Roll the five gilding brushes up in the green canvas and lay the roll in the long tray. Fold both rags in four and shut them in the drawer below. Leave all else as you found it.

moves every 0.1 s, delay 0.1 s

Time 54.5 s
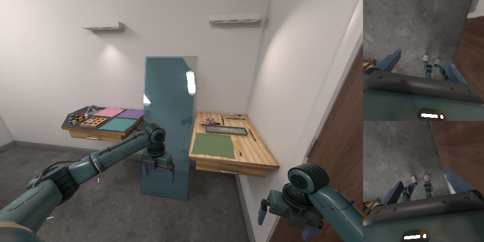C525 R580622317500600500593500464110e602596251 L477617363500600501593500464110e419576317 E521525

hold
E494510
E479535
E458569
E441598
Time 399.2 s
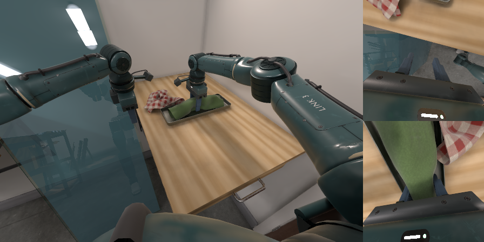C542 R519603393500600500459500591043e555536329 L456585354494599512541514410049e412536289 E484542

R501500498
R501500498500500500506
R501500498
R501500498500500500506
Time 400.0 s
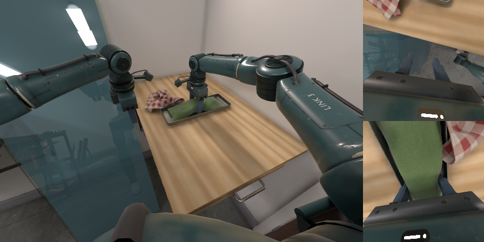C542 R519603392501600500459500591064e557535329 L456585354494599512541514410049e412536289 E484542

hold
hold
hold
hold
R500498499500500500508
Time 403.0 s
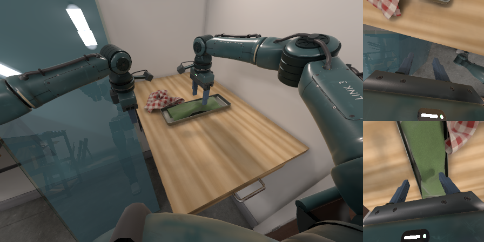C542 R521590389500600500459500591076e564527328 L456585354494599512541514410049e412536289 E484542

R495524507
R498518504
R499509502
R500503500
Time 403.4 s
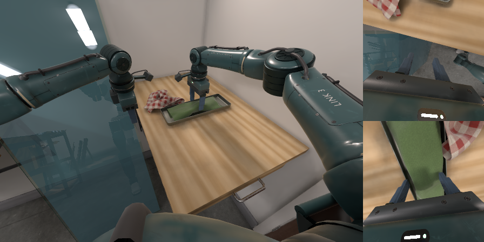C542 R520597391500600500459500591076e560532329 L456585354494599512541514410049e412536289 E484542

hold
hold
hold
R500501500
R500503500
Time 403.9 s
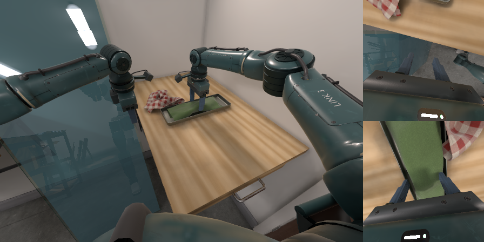C542 R520597391500600500459500591076e560532329 L456585354494599512541514410049e412536289 E484542

R500505500
R500505500
R500506500
R500506500
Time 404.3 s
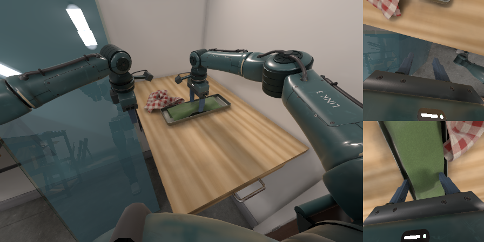C542 R520600391500600500459500591076e560533329 L456585354494599512541514410049e412536289 E484542

R500506500
R500506501e498499499
R500506501
R500505500
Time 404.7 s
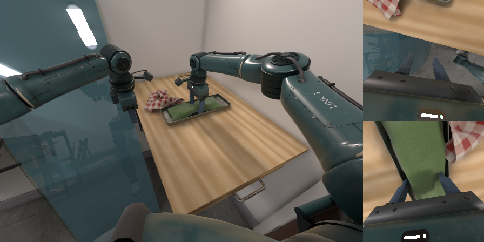C542 R520602391500600500459500591076e559533329 L456585354494599512541514410049e412536289 E484542

R500506499
R501505500
R500503501
hold
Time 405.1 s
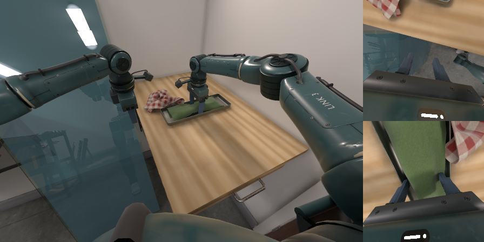C542 R520604391500600500459500591076e559535329 L456585354494599512541514410049e412536289 E484542

hold
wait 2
R500500501500500500497
R499500502
R498500503500500500497
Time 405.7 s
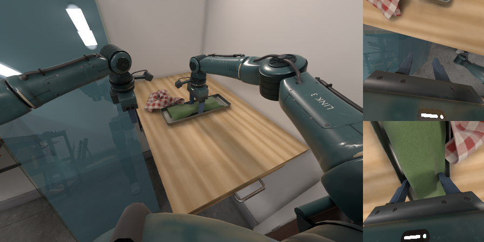C542 R520604391500600500459500591073e559535329 L456585354494599512541514410049e412536289 E484542

R498500503
R500500502500500500497
hold
R500500500500500500497
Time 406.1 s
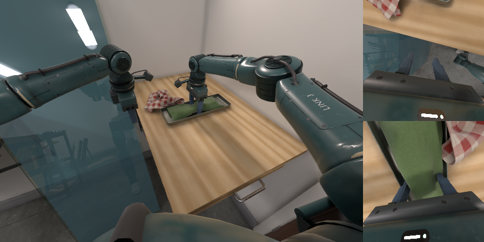C542 R519604392500600500459500591068e557535329 L456585354494599512541514410049e412536289 E484542

hold
R500500500500500500497
hold
R500500500500500500497
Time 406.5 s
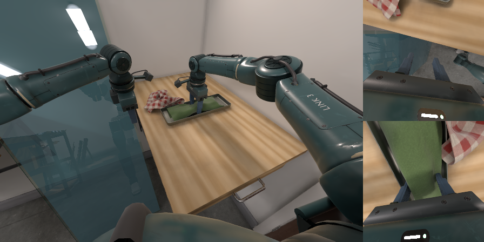C542 R519604392500600500459500591062e557535329 L456585354494599512541514410049e412536289 E484542

R500500500
R500500500500500500497
hold
R500500500500500500497
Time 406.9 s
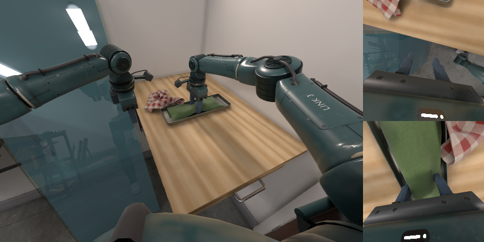C542 R519604392500600500459500591056e557535329 L456585354494599512541514410049e412536289 E484542

hold
R500500500500500500497
hold
R500500500500500500497
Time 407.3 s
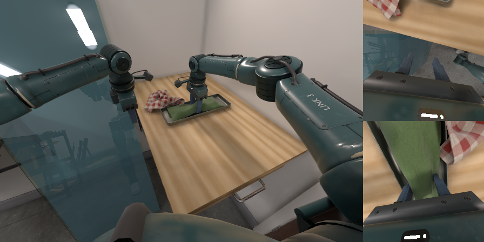C542 R519604392500600500459500591050e557535329 L456585354494599512541514410049e412536289 E484542

hold
R500501500500500500497
hold
R500500500500500500497
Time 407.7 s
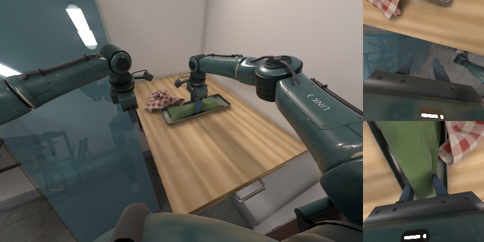C542 R519604392500600500459500591044e557535329 L456585354494599512541514410049e412536289 E484542

hold
R500501500500500500497
hold
R500500500500500500497
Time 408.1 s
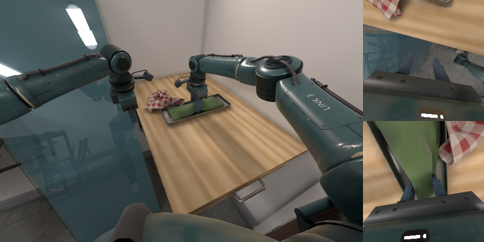C542 R519604392500600500459500591039e557536329 L456585354494599512541514410049e412536289 E484542

hold
R500500500500500500497
hold
R500500500500500500497
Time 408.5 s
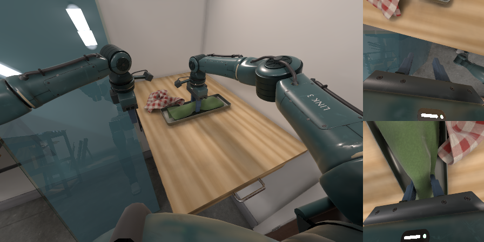C542 R519604392500600500458500591034e557535329 L456585354494599512541514410049e412536289 E484542

hold
R500500500500500500497
hold
R501501500499500500497
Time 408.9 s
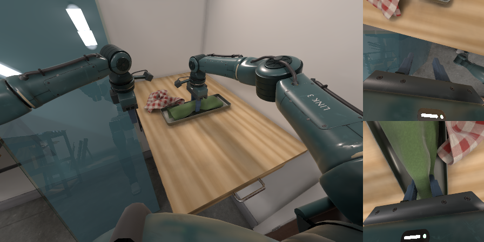C542 R519604392500600501458500591029e557535329 L456585354494599512541514410049e412536289 E484542

hold
R500501500500500500497
hold
hold
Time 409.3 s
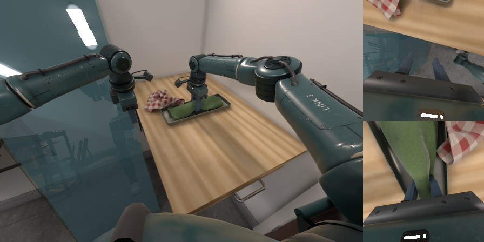C542 R519604392500600500458500591028e557536329 L456585354494599512541514410049e412536289 E484542

R500496499
R500491499
R500484499500500500497
R501479498
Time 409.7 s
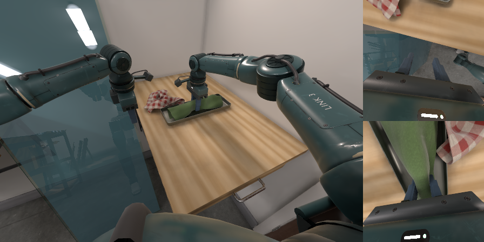C542 R519602392500600500459500591026e558534329 L456585354494599512541514410049e412536289 E484542

R501477495500500500497
R502477493
R502477493500500500497
R502479492
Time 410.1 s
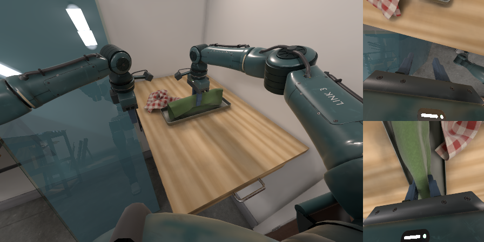C542 R520592390500600500459500591024e562528328 L456585354494599512541514410049e412536289 E484542

R502482489e512484496
R503484485
R503486482
R503487482
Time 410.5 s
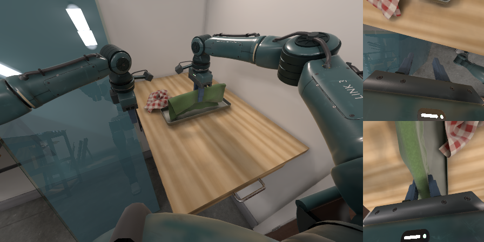C542 R521585384500600500458500591024e569522326 L456585354494599512541514410049e412536289 E484542

R502488482
R502488481
R502493479
R501496479
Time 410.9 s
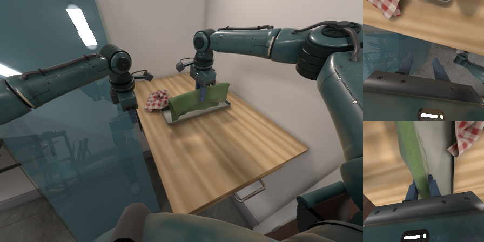C542 R522580377500600500458500591024e576519324 L456585354494599512541514410049e412536289 E484542

R500499478e513493494
R500498477
R500498477
R501498478
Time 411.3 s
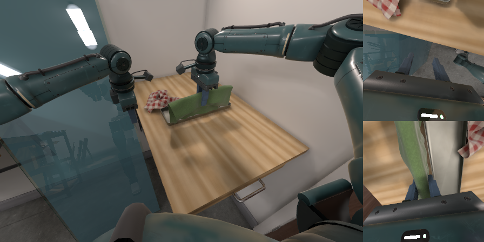C542 R522579367500600500458500591024e582517321 L456585354494599512541514410049e412536289 E484542

R500499478
R500499479
R500499482
R501499487
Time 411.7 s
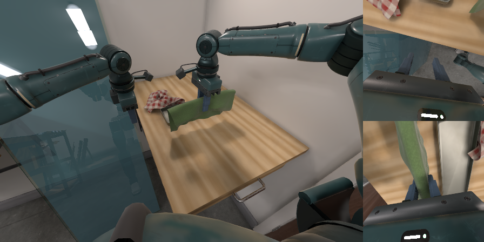C542 R522579358500600500458500591024e586516319 L456585354494599512541514410049e412536289 E484542

R500499493
hold
hold
hold
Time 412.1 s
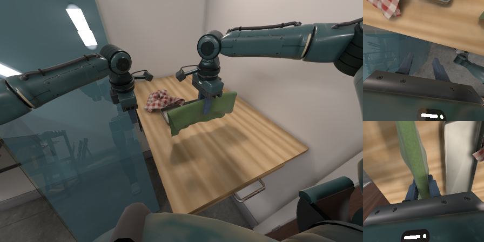C542 R522579355500600500458500591024e587516319 L456585354494599512541514410049e412536289 E484542

hold
hold
hold
hold
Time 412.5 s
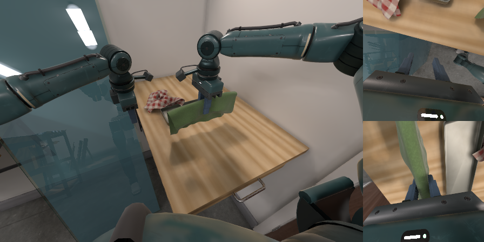C542 R522579356500600500458500591024e587516319 L456585354494599512541514410049e412536289 E484542

hold
hold
hold
hold
